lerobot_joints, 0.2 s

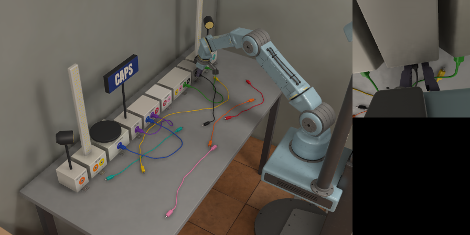R joints 13 54 -6 69 -1 52 -38, 724 -180 49, 24 0 -97, 1 -100 0, 19. Torso joints 464. Base. Camera -167 1444 1286, 41 -65 -64, -84 -54 1
{"j1.pos": 13.5, "j2.pos": 54.3, "j3.pos": -5.6, "j4.pos": 69.0, "j5.pos": -1.3, "j6.pos": 51.6, "j7.pos": -38.3, "grip.pos": 26, "t1.pos": 463.7, "forward.pos": 0.0, "left.pos": 0.0, "turn_left.pos": 0.0}

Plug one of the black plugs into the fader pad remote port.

{"j1.pos": 13.9, "j2.pos": 52.3, "j3.pos": -5.0, "j4.pos": 71.2, "j5.pos": -1.6, "j6.pos": 51.5, "j7.pos": -39.6, "grip.pos": 37, "t1.pos": 463.8, "forward.pos": 0.1, "left.pos": -0.1, "turn_left.pos": 0.0}
